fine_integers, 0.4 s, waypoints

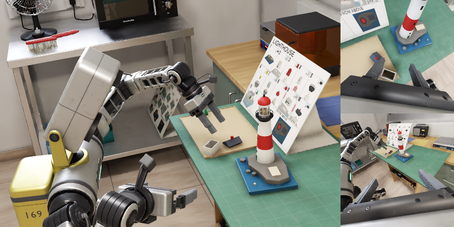R 304 -285 278, 43 80 -42, 89 -46 5, 110. L 476 264 126, 50 -27 -82, -48 -88 0, 67. Base. Camera 334 -1180 927, 0 89 -46, 99 -5 -10
30426,-28487,27832,-19256,-12184,-12719,11000,47552,26398,12611,27757,-7106,8762,6714,0,0,0

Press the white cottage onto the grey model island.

30414,-28491,27839,-19265,-12186,-12724,11000,44685,29956,6481,26816,-9184,8238,6714,-8,-6,-1
